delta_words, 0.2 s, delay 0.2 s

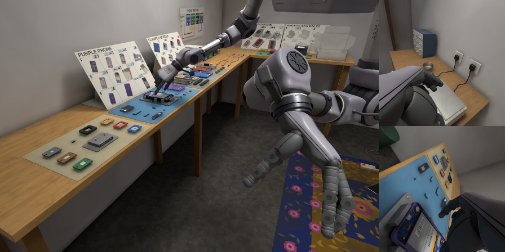R -155 397 1135, -49 84 22, -53 -9 -84, 49, tips 15 3 125, 24 90 126, 5 44 74, -11 40 66, -27 37 59. L 138 252 234, -49 75 -44, -71 -5 70, 96, tips 15 12 123, 26 -105 124, 5 -106 125, -16 -106 122, -40 -102 103. Base. Camera 457, 0 48 88, 100 1 0

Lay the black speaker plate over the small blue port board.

R open 20t500485498i501514498m500500500r500500500l500500500
